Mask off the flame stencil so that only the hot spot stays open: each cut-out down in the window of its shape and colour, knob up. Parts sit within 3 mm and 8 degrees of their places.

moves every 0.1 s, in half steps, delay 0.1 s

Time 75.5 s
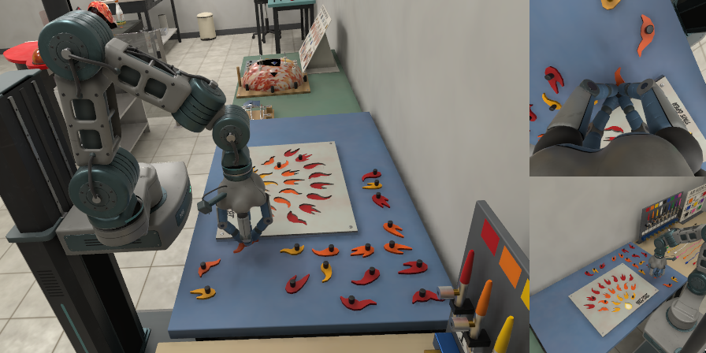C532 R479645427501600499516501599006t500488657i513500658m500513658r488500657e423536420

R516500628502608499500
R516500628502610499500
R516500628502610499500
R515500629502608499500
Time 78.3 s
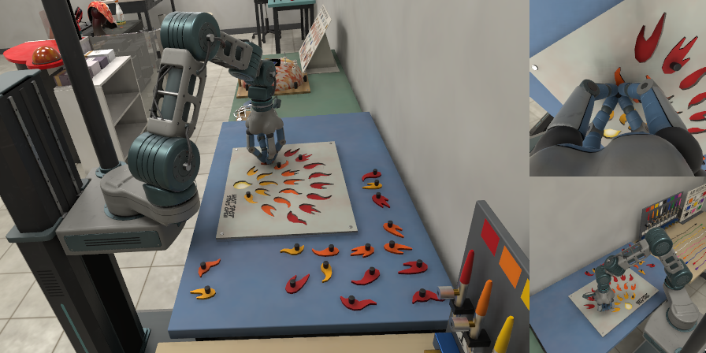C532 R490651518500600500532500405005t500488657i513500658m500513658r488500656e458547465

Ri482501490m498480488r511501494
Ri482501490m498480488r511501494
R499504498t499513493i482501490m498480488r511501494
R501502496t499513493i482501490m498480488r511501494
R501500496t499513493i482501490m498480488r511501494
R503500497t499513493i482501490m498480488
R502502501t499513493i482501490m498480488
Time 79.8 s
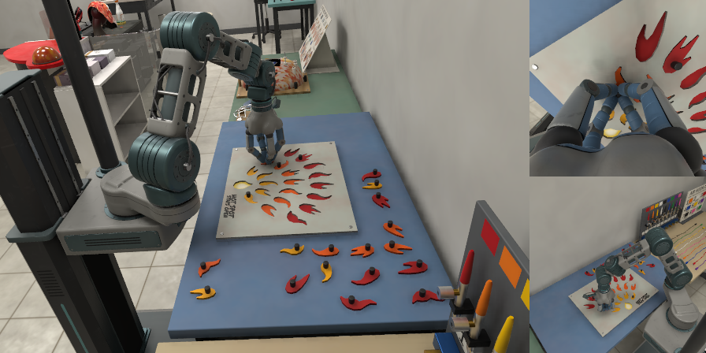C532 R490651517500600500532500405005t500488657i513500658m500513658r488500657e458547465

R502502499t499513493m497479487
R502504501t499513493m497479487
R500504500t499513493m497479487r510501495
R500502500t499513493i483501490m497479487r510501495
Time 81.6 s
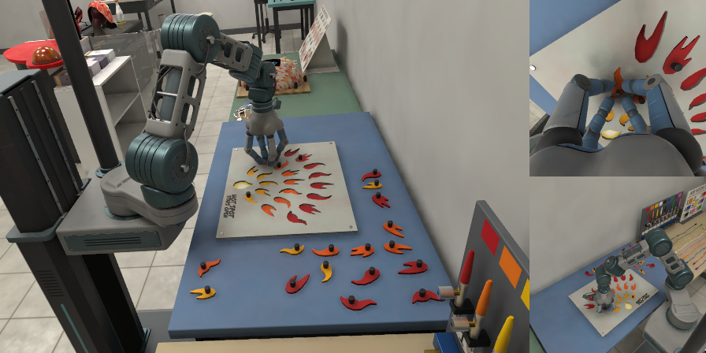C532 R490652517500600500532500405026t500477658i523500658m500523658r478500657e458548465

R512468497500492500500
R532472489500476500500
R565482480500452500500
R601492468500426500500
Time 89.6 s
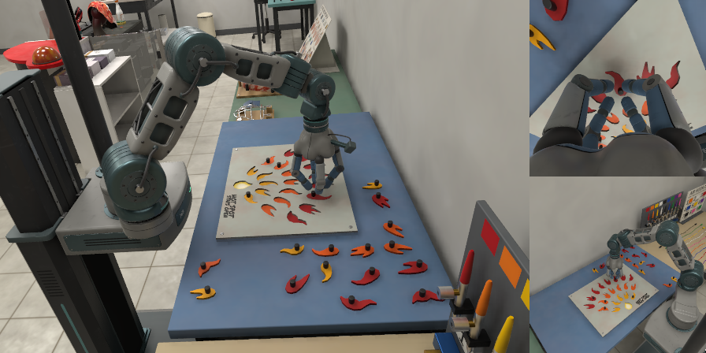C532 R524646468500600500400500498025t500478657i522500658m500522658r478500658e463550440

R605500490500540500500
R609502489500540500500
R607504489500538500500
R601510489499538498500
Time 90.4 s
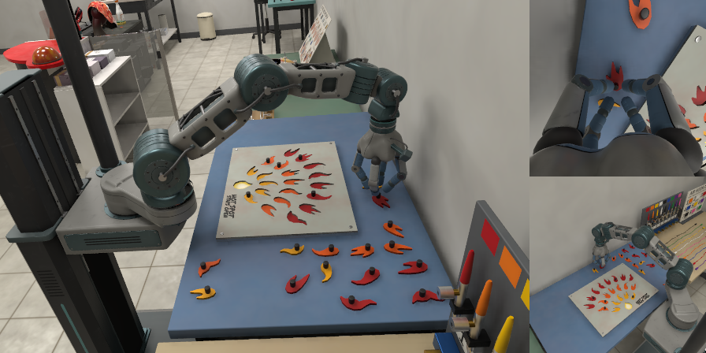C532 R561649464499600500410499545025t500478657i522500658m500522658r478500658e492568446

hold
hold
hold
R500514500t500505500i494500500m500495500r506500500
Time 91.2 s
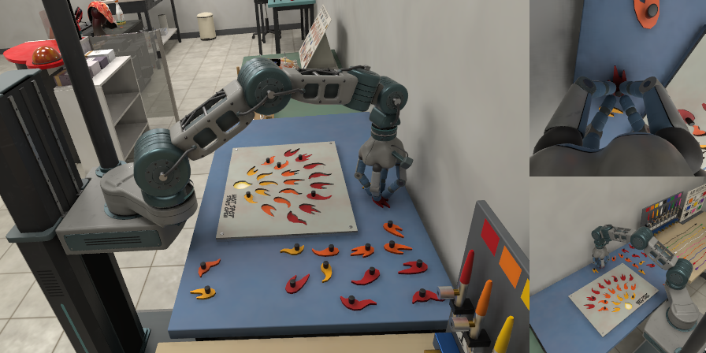C532 R562653464500600500411500545016t500483657i517500658m500518658r483500658e494570447

Rt500505500i494500500m500494500r506500500
Rt500505500i499500500m500494500r501500500
Rt500503498i494500497m500495497r506500497
Rt500507496i488500493m500489493r512500493
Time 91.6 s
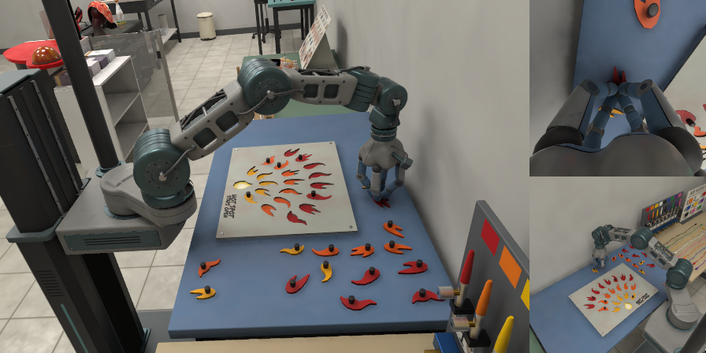C532 R562653464500600500411500545008t500487659i514500659m500514659r486500659e494570447

Rt500510493i482500489m500483489r518500489
hold
Rr517500490
hold
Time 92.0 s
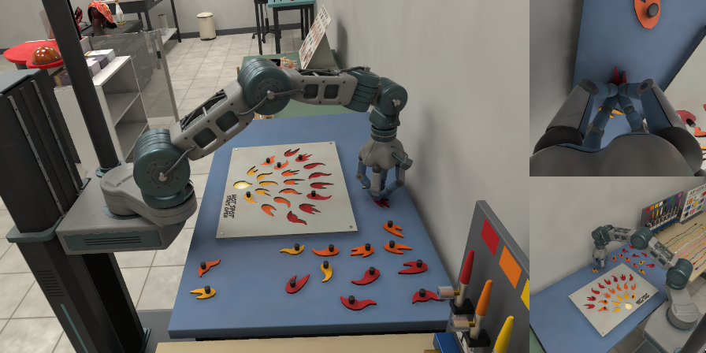C532 R561654464500600500411500545006t500488657i513500657m500513657r488500657e494570447

hold
R500484500
R496468499
R478458496500494500500
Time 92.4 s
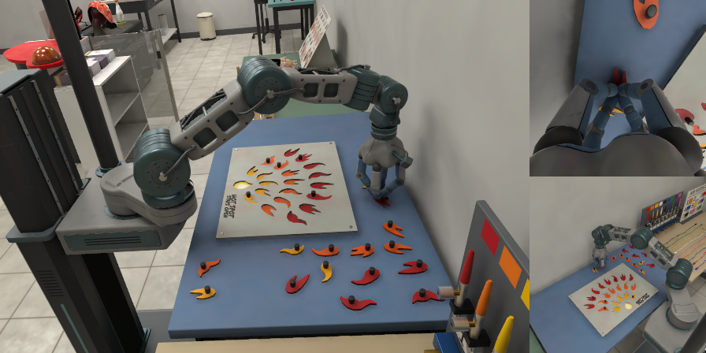C532 R561652464500600500411500545006t500488657i513500657m500513657r488500657e494570447

R452458492500486500500
R418472489500474500500e428454472
R388490485500464500500e408450465
R375498482501460502500e399446463
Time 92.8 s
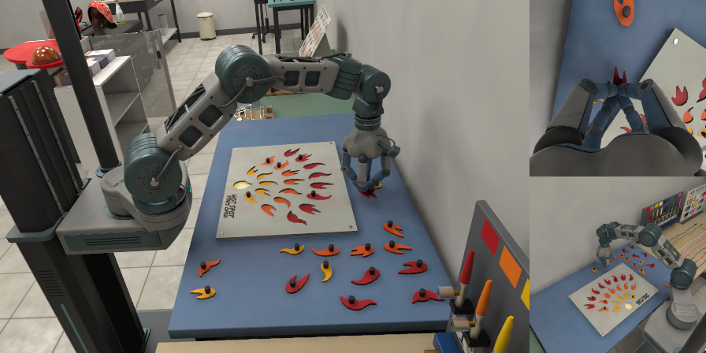C532 R549645462501600500405501532006t500488657i513500657m500513657r488500657e484562443

R375498482501458502500e402448467
R381500483501460502500e407456470
R392502484501466502500
R422508488501476502500
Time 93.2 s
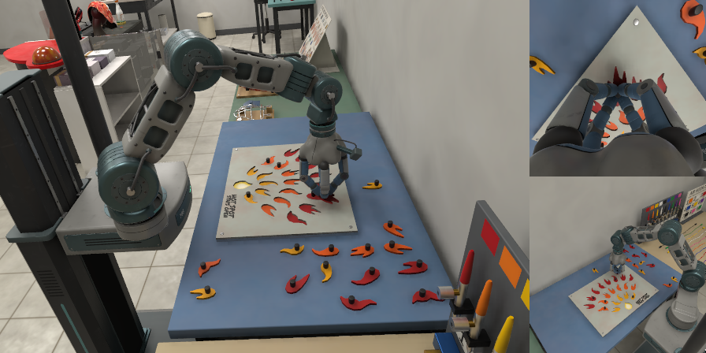C532 R523645459501600500400501503006t500488657i513500657m500513657r488500657e463551436

R453512494501484502500
R479510499
hold
hold
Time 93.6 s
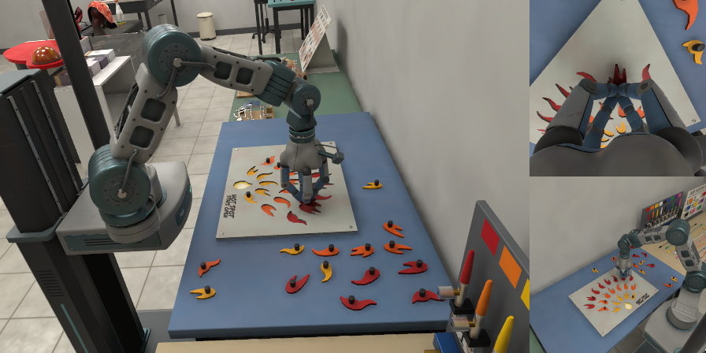C532 R513647457501600500400501493006t500488657i513500657m500513657r488500657e454547434

R502500499501500502500
hold
hold
R498510501
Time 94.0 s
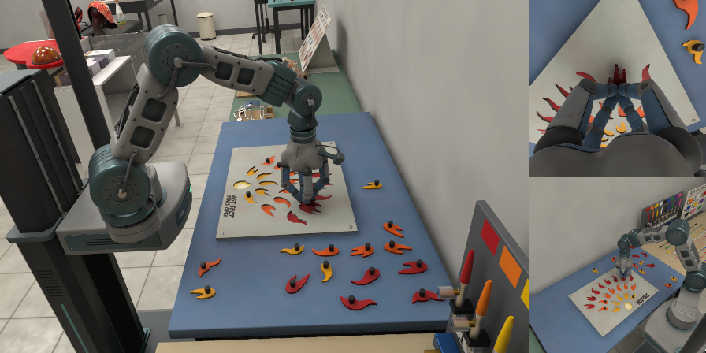C532 R514647457500600500400500493006t500488657i513500657m500513657r488500657e454547434

R498520501
R498522501
R500516500
R500512500
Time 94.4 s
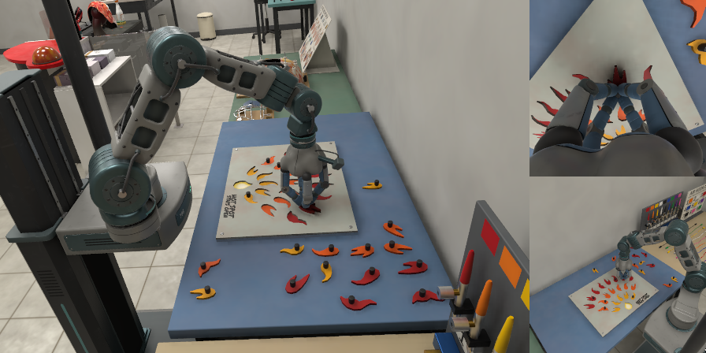C532 R513650457500600500400500493006t500488657i513500657m500513657r488500657e455548434

R500510500
hold
hold
hold
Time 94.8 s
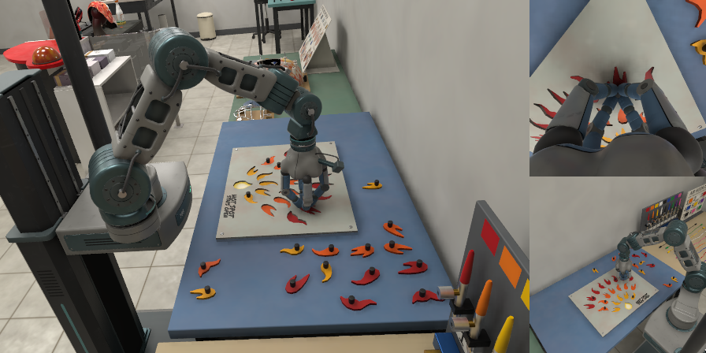C532 R513652457500600500400500493006t500488657i513500657m500513657r488500657e456549434

Rt500505498i491500496m500492496r509500496
Rt500499500i499500500m500499500r501500500
Rt500498500i502500500m500502500r498500500
Rt500496500i504500500m500504500r496500500
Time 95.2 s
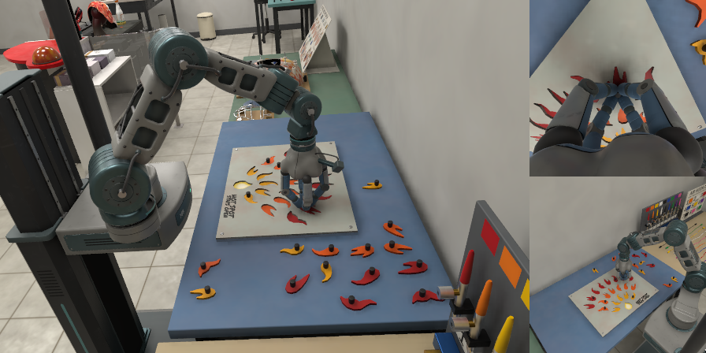C532 R513652457500600500400500493008t500486657i514500658m500514658r487500658e456549434

Rt500492500i508500499m500508499r491500499
Rt500492500i509500499m500508499r491500499
Rt500495501i506500500m500506500r494500500
Ri502500500m500502500
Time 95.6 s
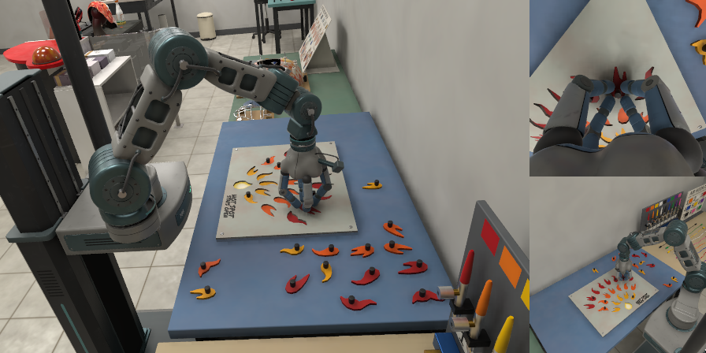C532 R513652457500600500400500493023t500478657i521500657m500521657r479500657e456549434

R500490500
R500474500
R502466491500506500500
R503472474500518500500
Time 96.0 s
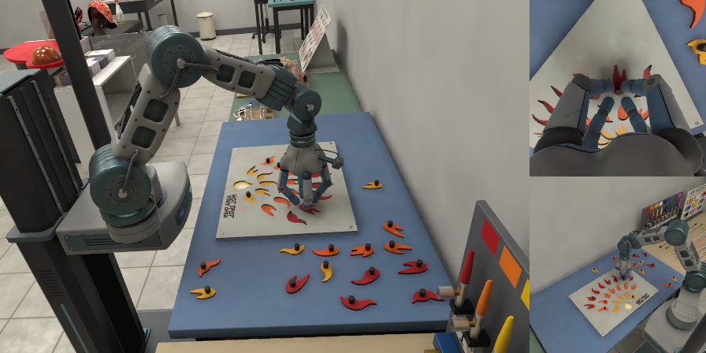C532 R513648457500600500400500494025t500478658i522500657m500522657r478500658e455548434

R507484444500538500500
R512494414500560500500
R513498397500572500500
R512500393498576501500e495508460
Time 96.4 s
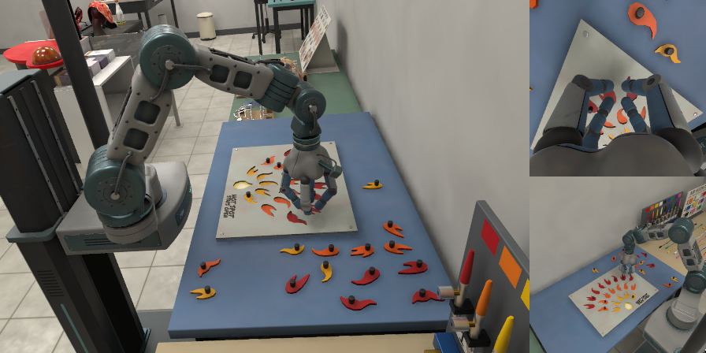C532 R515645443500600500404500527025t500478658i522500657m500522657r477500658e453546429

R513500395498576501500e498510461
R513500395500574500500e503508460
R513504397500572500500e505512459
R512510401500568500500
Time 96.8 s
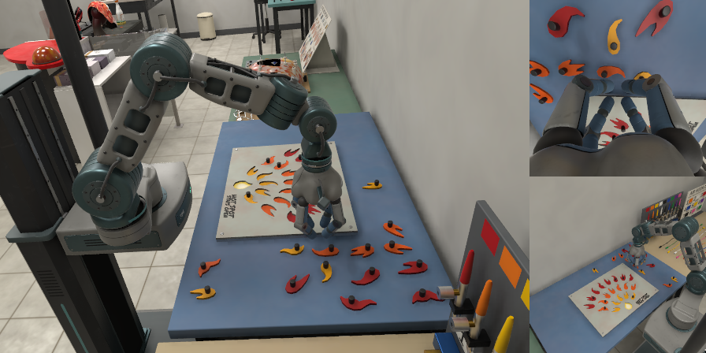C532 R518645421500600500433500574025t500478658i522500657m500522657r478500658e453548420

R509514421498556501500
R507518450498536501500
R504514476499518498500
R499506490499508498500
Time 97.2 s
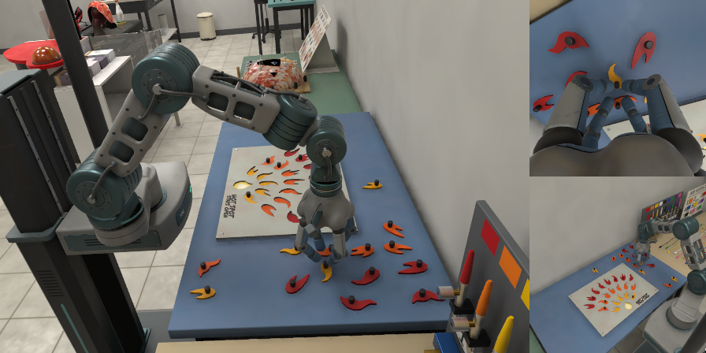C532 R520649406500600500463500593025t500478658i522500657m500522657r478500658e455551413

hold
hold
hold
hold
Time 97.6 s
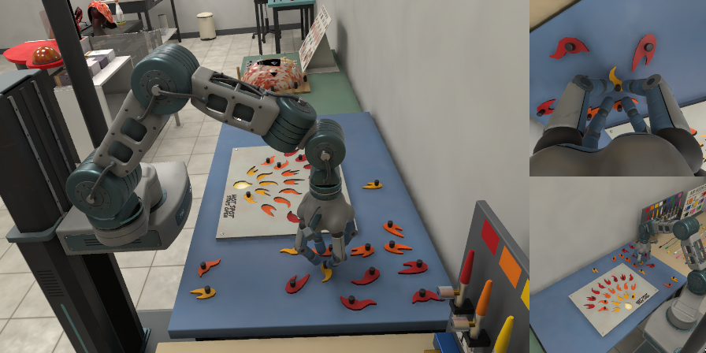C532 R520649405500600500466500594025t500478658i522500657m500522657r478500658e455551413

R501514502t500506499i496500500m500496500r506500499
R501526502
R500524500t500506500i496500501r505500500
R500514500t500505500i495500500m500496500r504500500
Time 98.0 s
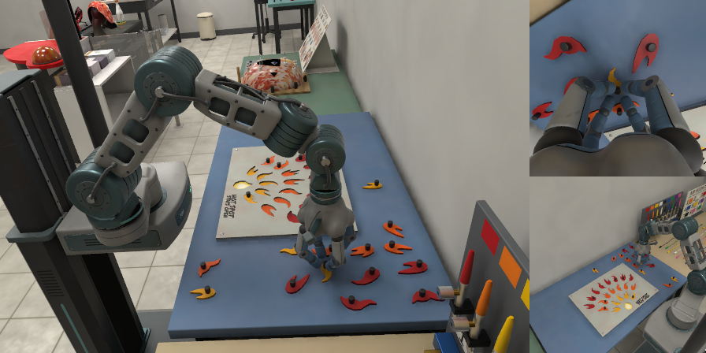C532 R520652405500600500465500594017t500483657i519500657m500519657r482500657e456552413

Rt500504500i495500500m500496500r504500500
R500502500t500505500i494500500m500496500r505500500
Rt500505500i495500500m500496500r505500500
Rt500499500i499500500m500501500r505500500
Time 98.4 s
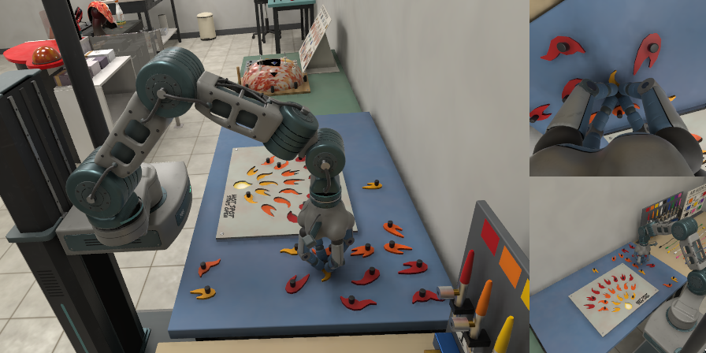C532 R520654405500600500465500594009t500487658i515500658m500516657r486500657e457553413

Rt500503498i495500497m500496498r504500498
Rt500507495i489500493m500489494r509500494
Rt500510494i484500491m500485492r513500491
Rt500508496i488500493m500488494r511500493
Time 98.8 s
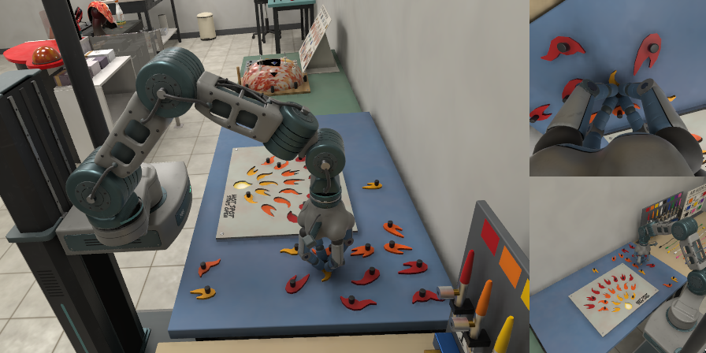C532 R520654405500600500465500594007t500489657i513500657m500515657r488500657e457553413

Rt500507497i488500494r510500494
Rr510500495
R500498500
R500484500
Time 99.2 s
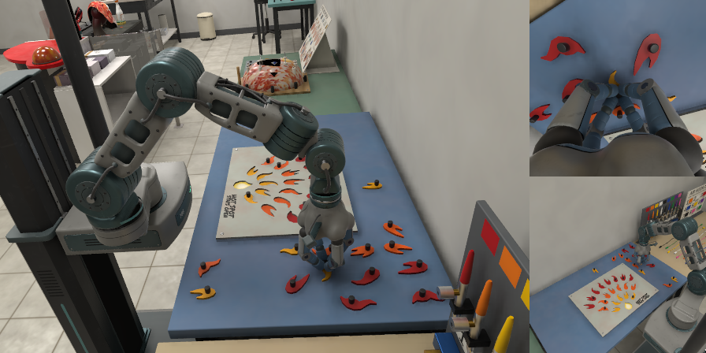C532 R520654405500600500465500594007t500489657i513500657m500514657r488500657e457553413

R499470502500498500500
R491460521500488500500
R483460544500476500500
R470474579501460502500
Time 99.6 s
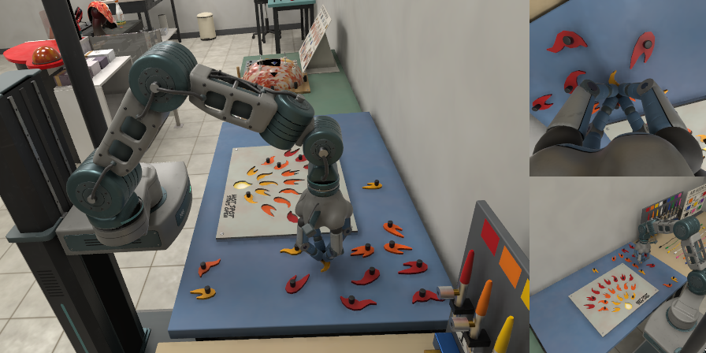C532 R519647408501600500460500592007t500489657i513500657m500514657r488500657e455550414

R460490604501446502500
R458498617500438500500
R454500618500438500500m500488494r511500494e472486541
R454500618500438500500t500508496i486500492m500486493r513500493e474494540
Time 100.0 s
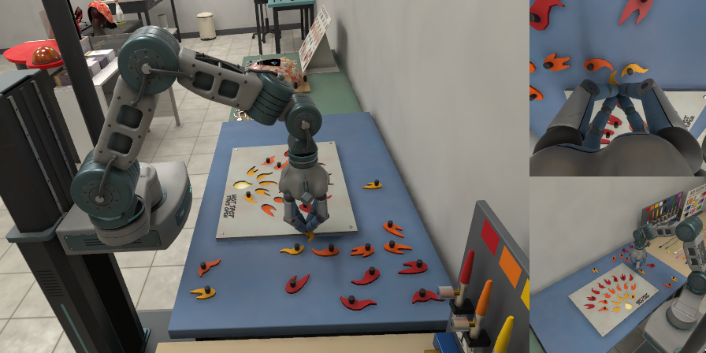C532 R510645431501600500427501568007t500489657i513500657m500514657r488500657e448545421

R454500618501436502500i485500492
R454500618501436502500t500510495i483500491m500484492r515500492
R456500618501438502500
R456500618502438501500m500484491
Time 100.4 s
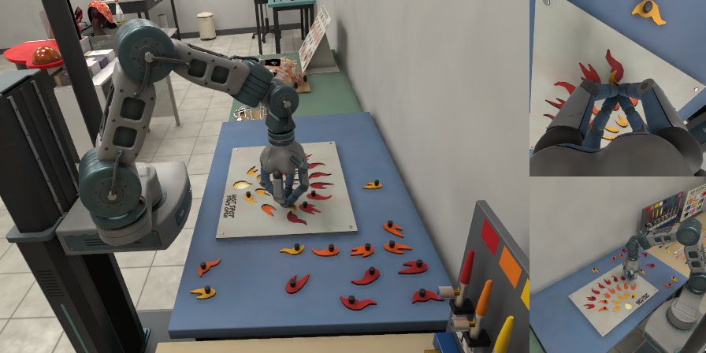C532 R500645456500600499404500527006t500489657i513500657m500514657r488500657e443543430

R455500616502438501500
R458500611500442500500
R463500599500448500500
R472506572500462500500
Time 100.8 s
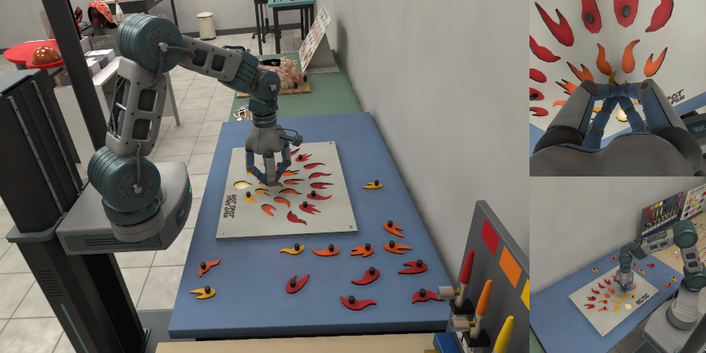C532 R491645481500600499401500483006t500489657i513500657m500514657r488500657e444542439

R484512542502478501500
R493510519502490501500
hold
hold
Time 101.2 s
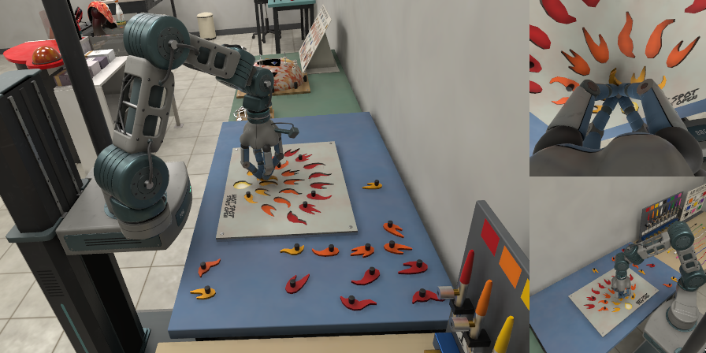C532 R488647489500600500405500468006t500489657i513500657m500514657r488500657e446543444

hold
R500510500
R499520502
R499520502e502512508
R500514500
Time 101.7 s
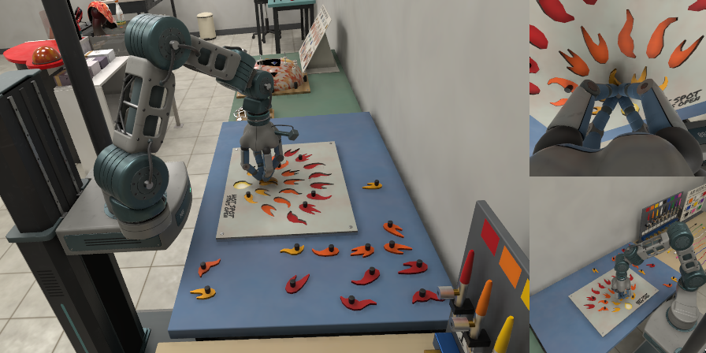C532 R487649489500600500405500469006t500489657i513500657m500514657r488500657e447544445

R499512498
R500510500
hold
hold
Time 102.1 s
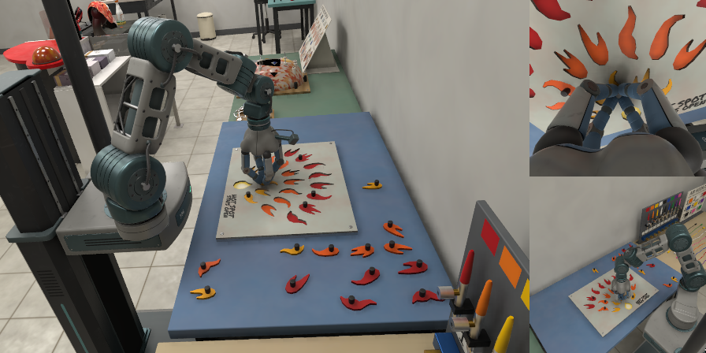C532 R488652489500600500405500468006t500489657i513500657m500514657r488500657e447545446

hold
hold
Rt500505498i491500496m500492496r508500496
Rt500499500i501500500m500500501r501500500
